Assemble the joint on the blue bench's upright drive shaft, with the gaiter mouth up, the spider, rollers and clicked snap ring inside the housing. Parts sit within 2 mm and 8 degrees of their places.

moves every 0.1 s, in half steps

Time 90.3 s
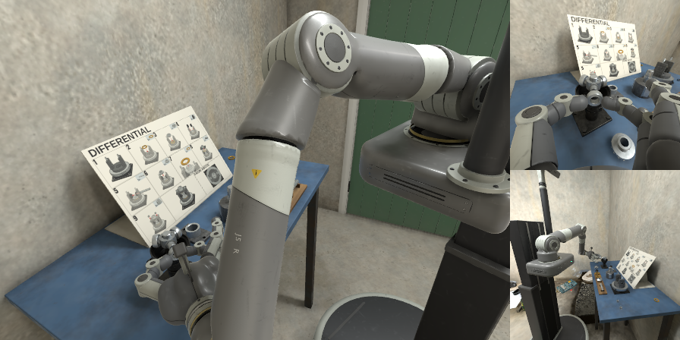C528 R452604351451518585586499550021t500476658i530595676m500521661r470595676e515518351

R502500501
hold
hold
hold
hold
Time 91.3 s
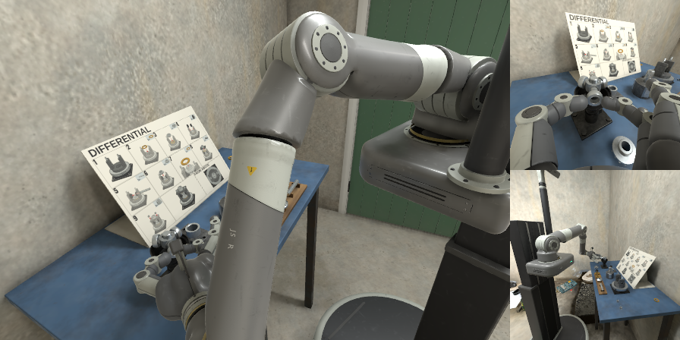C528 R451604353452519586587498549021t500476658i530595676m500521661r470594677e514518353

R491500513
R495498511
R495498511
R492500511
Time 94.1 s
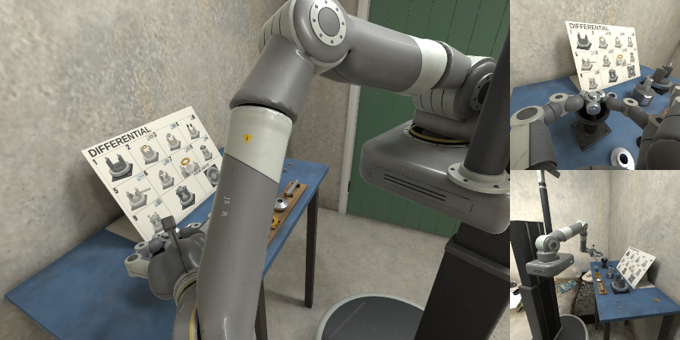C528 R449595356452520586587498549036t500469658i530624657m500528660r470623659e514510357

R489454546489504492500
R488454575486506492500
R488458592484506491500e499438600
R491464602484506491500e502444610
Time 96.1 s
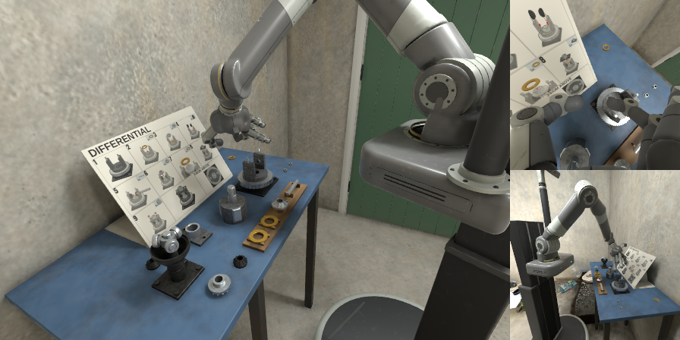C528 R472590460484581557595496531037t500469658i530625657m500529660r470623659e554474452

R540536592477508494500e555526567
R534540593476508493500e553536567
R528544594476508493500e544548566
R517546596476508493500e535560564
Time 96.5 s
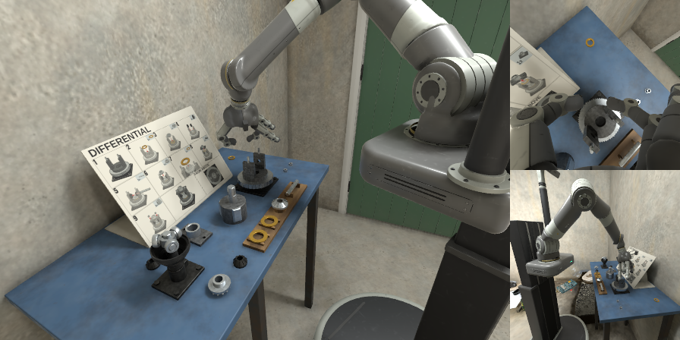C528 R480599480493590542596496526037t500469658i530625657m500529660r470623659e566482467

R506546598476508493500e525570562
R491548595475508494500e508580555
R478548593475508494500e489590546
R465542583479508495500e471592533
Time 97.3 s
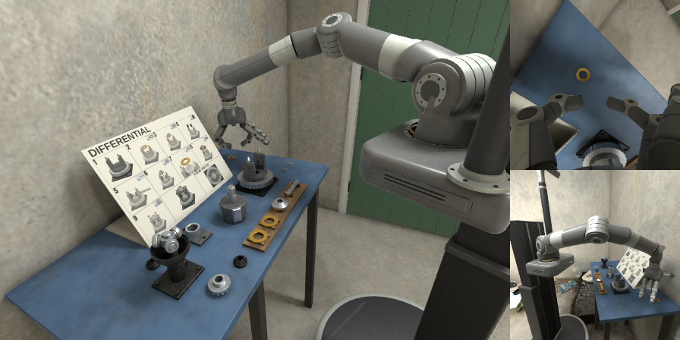C528 R469618516504600508598494517037t500469658i530625657m500529660r470623659e556520482

R462536532488504499500r500503497
R472538522491504499500
R485524511497502500500
R496508502
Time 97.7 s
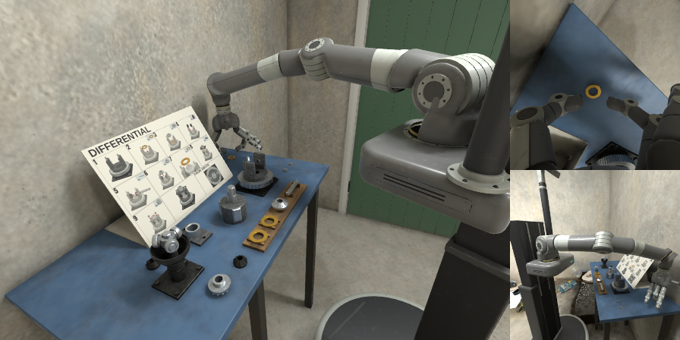C528 R463626521506600500599494515037t500469658i530625657m500529660r470622659e545533478

R500498500502500501500
hold
hold
hold
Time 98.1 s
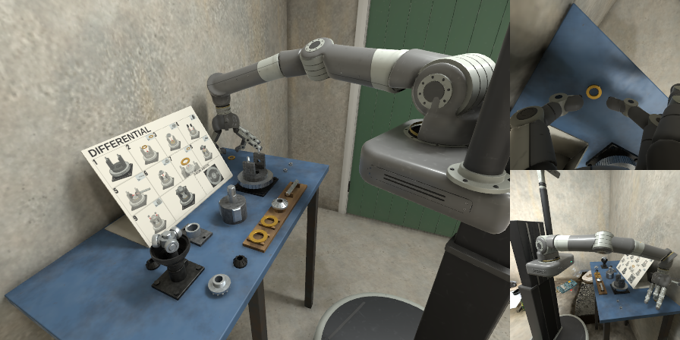C528 R463626521505600501599495515037t500469658i530625657m500529660r470622659e545533478

hold
hold
R500516500
R502530501
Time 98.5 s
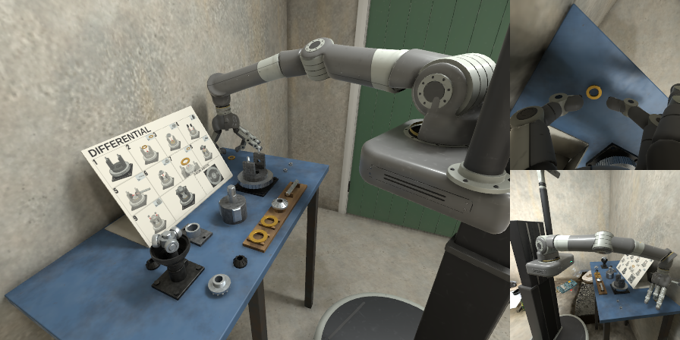C528 R463627521505600501599495515037t500469658i530625657m500529660r470622659e545534478

R500530500
R500520500
R503514500
R502512501
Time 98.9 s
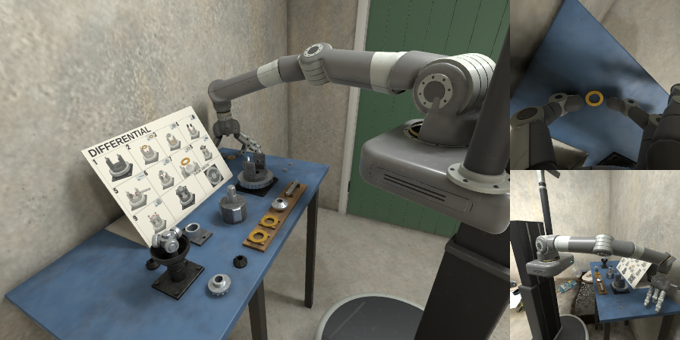C528 R463632521505600501599495515037t500469658i530625657m500529660r470622659e545537478

hold
hold
Rt500503501m500496500r500502498
Rt500510501m500489500
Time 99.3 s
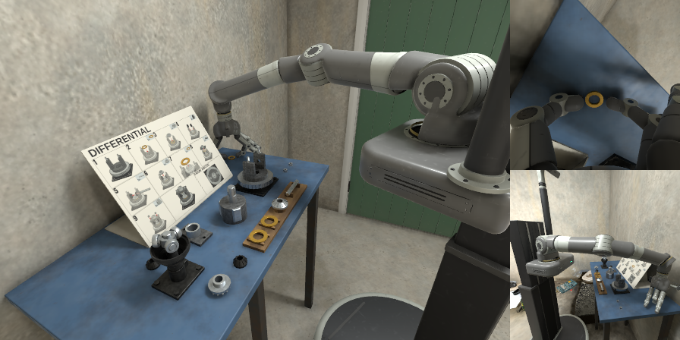C528 R463633521505600501599495515034t500470657i530625657m500527660r470622659e545537478

Rt500501500i500498501m500497499r500502498
Rt500503499i500494505m500495498r500499501
Rt500502499i500493506m500497498r500495504
Ri500492506r500494504
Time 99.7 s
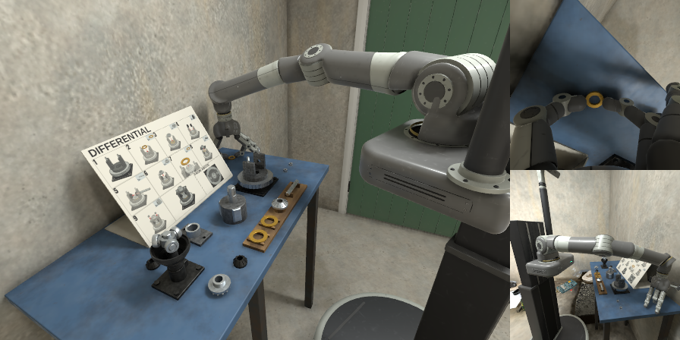C528 R463633521505600501599495515024t500475657i530619661m500522659r470618663e545537478

Rt500503500i500492506m500496499r500494505
Rt500504499i500492506m500495498r500492505
Ri500492505m500494498r500492505
Rt500504499i500492505r500494504
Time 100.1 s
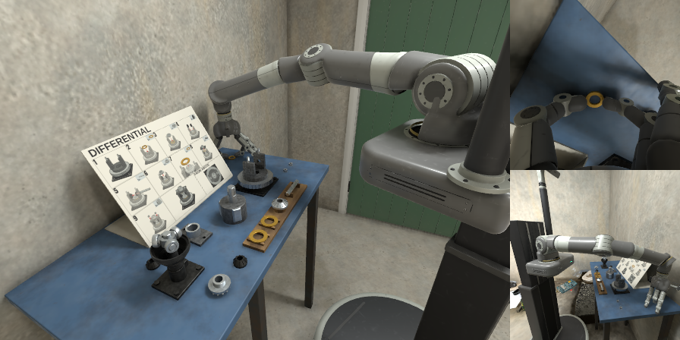C528 R463633521506600501599494515024t500475657i530610668m500522659r470609669e545537478

Ri500492505m500493498
Rt500505498i500492505
Ri500492505
R497502498i500492505m500492497r500499500
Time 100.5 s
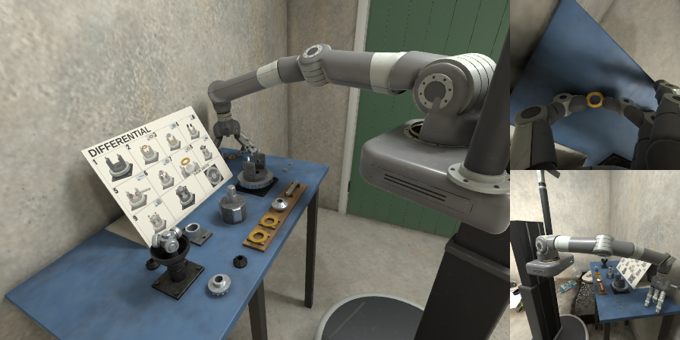C528 R464633521507600501599493515023t500475657i530606671m500522660r470608670e544537477

R497494498
R497484498
R502472497500498503500
R509460494499494502500
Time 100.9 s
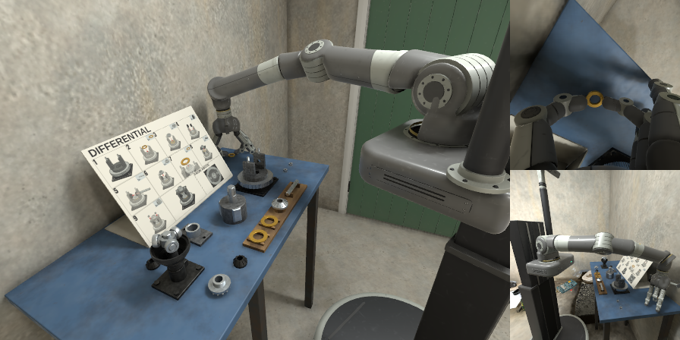C528 R464628520506600501599494516023t500475657i530600675m500522660r470602674e545534478

R521446481499488502500
R533434464500484500500
R543428450500480500500
R544430435498478499500e567428513
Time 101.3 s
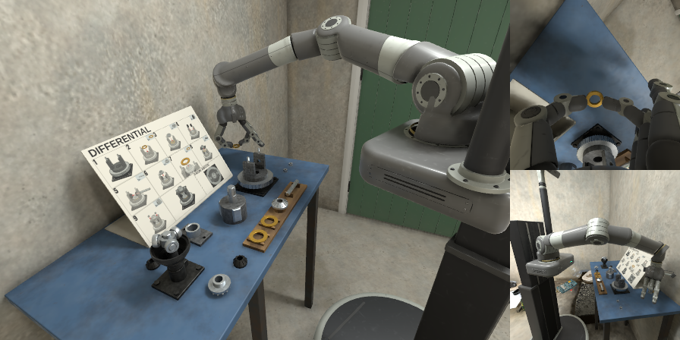C528 R471614511505600503596495529023t500475657i530599675m500522660r470602674e557519482

R539436425498476499500
R532442417497474498500
R527446411497474498500
R519452405497476498500
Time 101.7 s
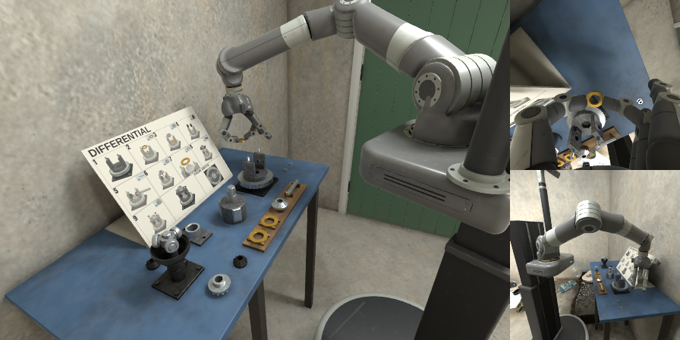C528 R478601493504600504588495547023t500475657i530599675m500522660r470602674e568505482

R511458402498476499500e515458486
R503464399498474499500e505468486
R497468397498474499500e493472483
R491472395498474499500e482474480
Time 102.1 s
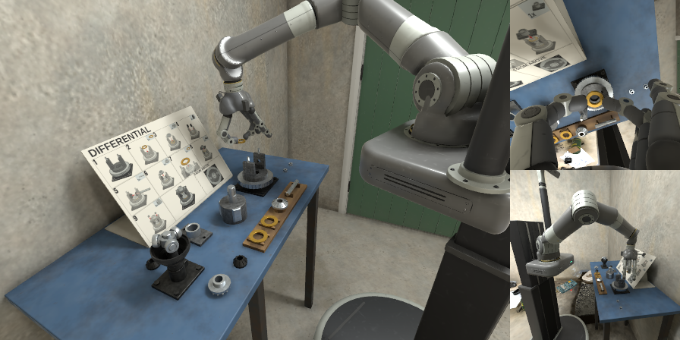C528 R479593470504600505577494563023t500475657i530599675m500522660r470602674e570496478

R484476395498474499500e472480480
R481480396498476499500e464486479
R477484398498476499500e459490475
R473486397498476499500e454494475
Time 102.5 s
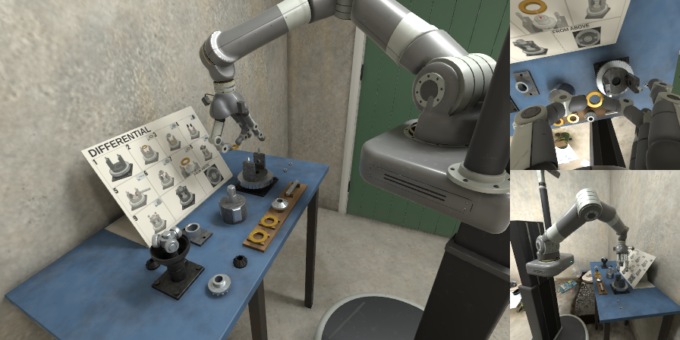C528 R474589447503600505564494577023t500475657i530599675m500522660r470602674e563492473

R470488397498476499500e448498473
R468490401498476499500e445502470
R466492400498476499500e443504466
R465494398499478502500e441506462
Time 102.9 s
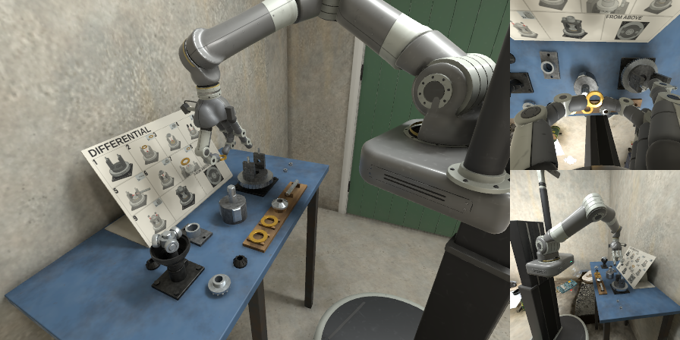C528 R467587424503600505548494587023t500475657i530599675m500522660r470602674e551492466

R463498400499478502500e438510460
R462498402500478500500e435514456
R462500402500476500500e436516452
R462502402499476502500e438518449
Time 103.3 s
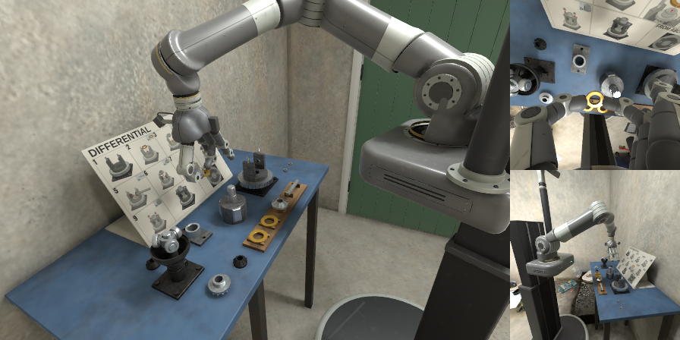C528 R458587402503600506532493595023t500475657i530599675m500522660r470602674e536495456

R461504403499478502500e441522448
R461504403499478502500e440522440
R462506402499476502500e442526436
R465510401499476502500e445530436
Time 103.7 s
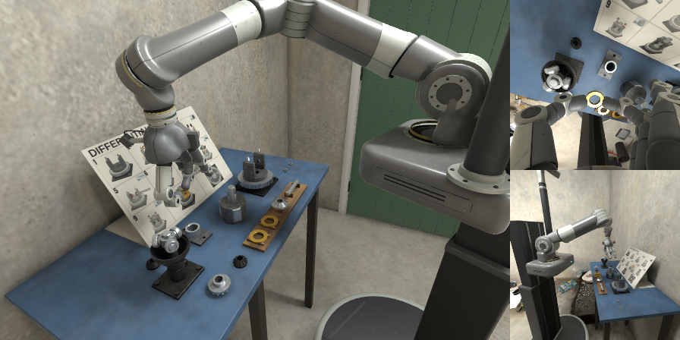C528 R450588380502600506514494599023t500475657i530599675m500522660r470602674e523500442

R470516407499476502500e451532438
R476522417499478502500e458532443
R484528440500482503500e469530458
R492530463500486503500e480524476
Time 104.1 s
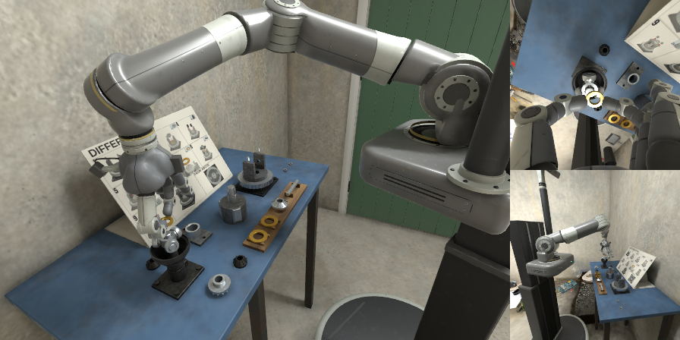C528 R445594363501600507498493600023t500475657i530599675m500522660r470602674e513507429

R499520484t500505499i500498500m500491496e490516493
R500506497499498502500
hold
Ri500497501
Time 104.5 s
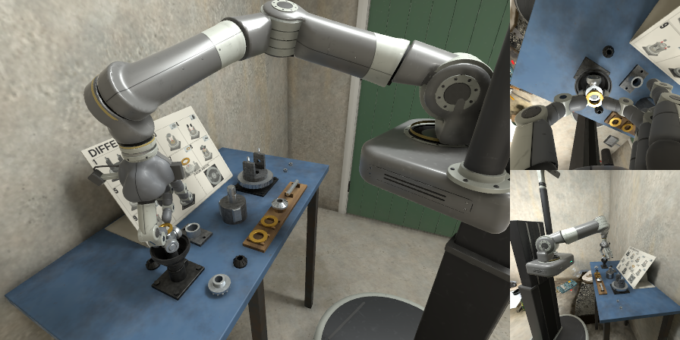C528 R445596362500600506496494600023t500475659i530597675m500521660r470602674e512509428

hold
hold
hold
R502506501496500502500
R502512501492500504500
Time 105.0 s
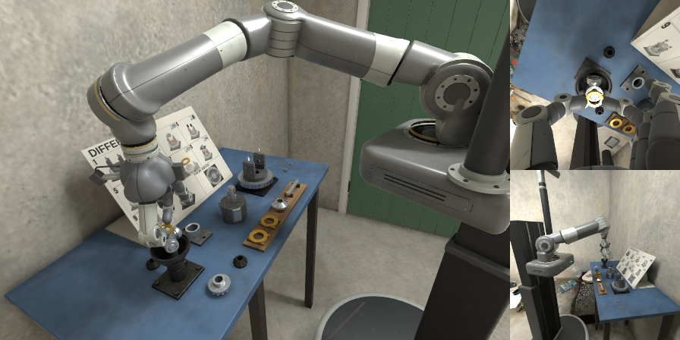C528 R445597362499600504497496600023t500475659i530595676m500521660r470602674e512509429

R502512501
R502508501
R501506498
R500506500
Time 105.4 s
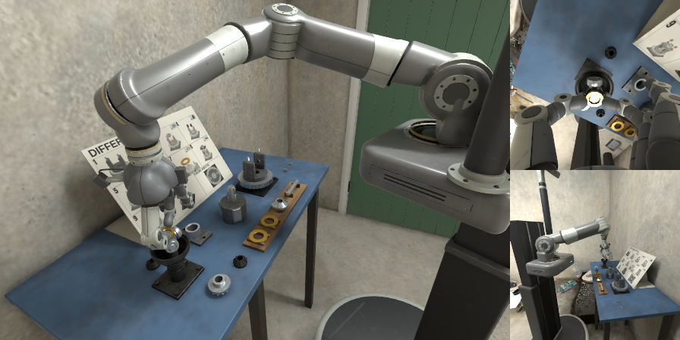C528 R445599362498600503497497600023t500475659i530595676m500521660r470602674e512511432

hold
hold
hold
Rt500503499m500496498r500503498
Rt500501500m500499500r500501500
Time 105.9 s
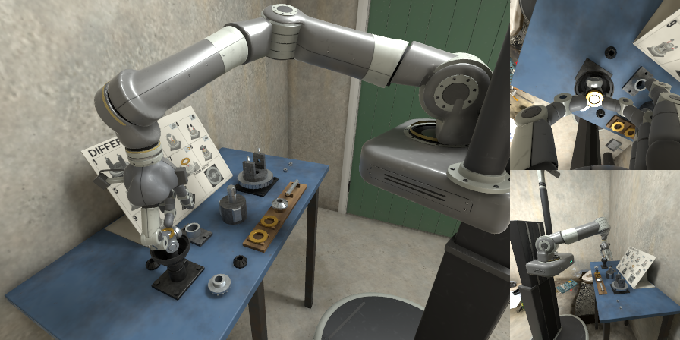C528 R445599362498600503497497600023t500475659i530595676m500521660r470601675e512511432

Rt500498500m500502500
Rt500497500m500503500
Rt500496500m500504500
Rt500498499i500513493r500510493
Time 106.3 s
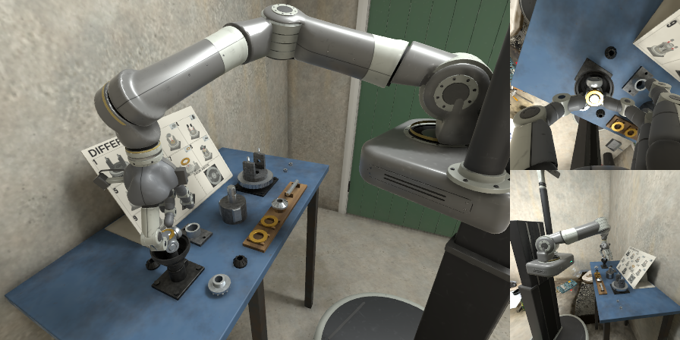C528 R445599362498600503497497600029t500472659i530595676m500524660r470602674e512511432

Ri500520489r500516489
Rr500513491
R500494500498500499500i500515490r500512491
R500486500495500497500i500512491r500508493
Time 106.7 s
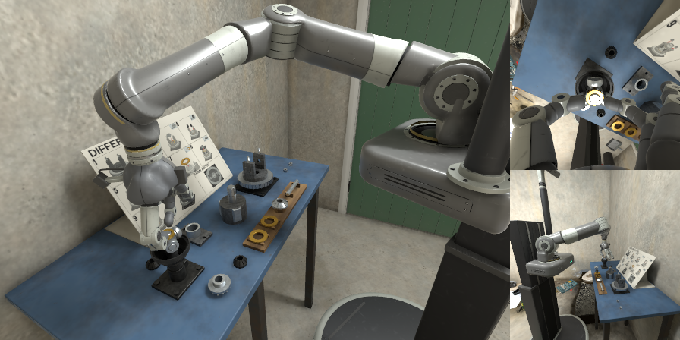C528 R445598362499600502497498600030t500472658i530616664m500525660r470618663e512511432

R499486502495500497500t500505500i500510492m500495500r500508493
R499494502
Rm500495500
Rt500501500m500499500
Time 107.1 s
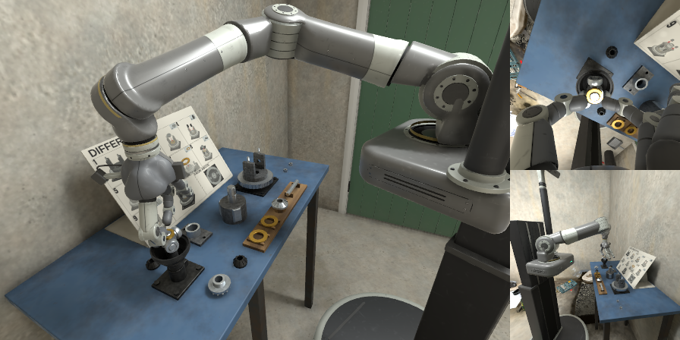C528 R445597362500600500497500600021t500476658i530624657m500520660r470622659e513511432

Ri500499501m500497499r500502498
Rt500501500i500501499m500499500r500503497
Rt500500499i500499500m500497499r500502498
Rt500503498i500496503m500495498r500500499
Rt500501500i500501500m500499500r500503497
Rt500503499i500499501m500497499r500502498
Rt500501501i500503498m500503501r500505496
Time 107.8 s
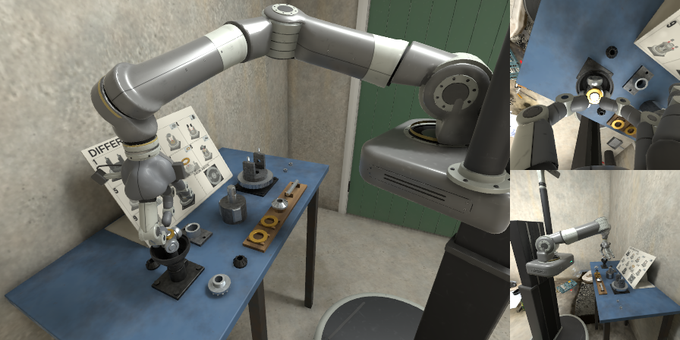C528 R445597362500600500497500600015t500479657i530623658m500516659r470619662e513511432

Rr500505496
Rm500503501
R500504500r500504496
R500512500r500502498
